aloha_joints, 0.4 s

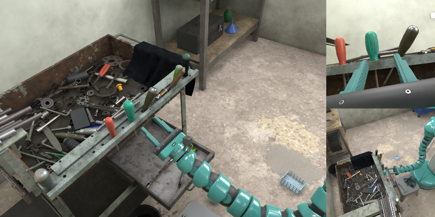R joints -8 6 -21 23 3 3 127, 742 27 458, 91 -1 42, -5 -100 7, 52. Torso joints 363. Camera 260 434 1136, 51 -51 -69, -76 -65 -8
[-0.145, 0.098, -0.370, 0.399, 0.045, 0.060, 2.217, 0.47, 0.363]

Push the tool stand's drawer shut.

[-0.155, 0.021, -0.377, 0.476, 0.024, -0.054, 2.139, 0.39, 0.363]
